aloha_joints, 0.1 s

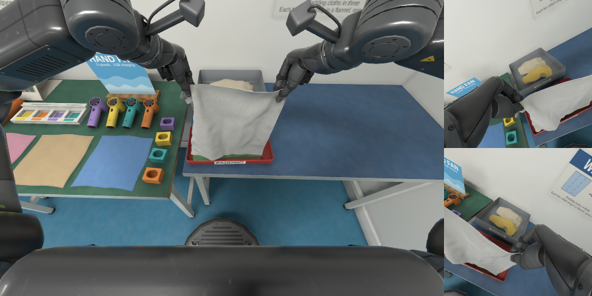R joints 110 56 -84 128 -102 80 -101, 412 -147 1118, 1 21 -98, 100 0 1, 0, tips 16 36 126, 24 48 125, 7 49 127, -10 43 56, -22 42 51. L joints 98 41 -69 124 72 -93 84, 417 85 1125, 0 -21 -98, -100 0 0, 0, tips 15 -44 125, 25 -48 125, 6 -49 125, -10 -43 56, -22 -42 51. Torso joints 300. Base. Head 0 55. Camera 80 0 1378, 54 0 -84, 0 -100 0
[1.710, 0.718, -1.199, 2.167, 1.262, -1.625, 1.470, 0.00, 0.015, -0.044, 0.125, 0.025, -0.048, 0.125, 0.006, -0.049, 0.125, -0.010, -0.043, 0.056, -0.022, -0.042, 0.051, 1.925, 0.975, -1.461, 2.236, -1.777, 1.389, -1.770, 0.00, 0.016, 0.036, 0.126, 0.024, 0.048, 0.125, 0.007, 0.049, 0.127, -0.010, 0.043, 0.056, -0.022, 0.042, 0.051, 0.300, 0.000, 0.000, 0.000, 0.001, 0.961]

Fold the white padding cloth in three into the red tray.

[1.718, 0.724, -1.186, 2.227, 1.285, -1.653, 1.522, 0.00, 0.021, -0.083, 0.102, 0.017, -0.031, 0.116, 0.004, -0.032, 0.114, -0.011, -0.043, 0.056, -0.022, -0.042, 0.051, 1.936, 0.995, -1.446, 2.298, -1.759, 1.411, -1.731, 0.00, 0.020, 0.079, 0.103, 0.018, 0.032, 0.115, 0.003, 0.029, 0.113, -0.011, 0.043, 0.056, -0.022, 0.041, 0.051, 0.300, 0.000, 0.000, 0.000, 0.001, 0.959]
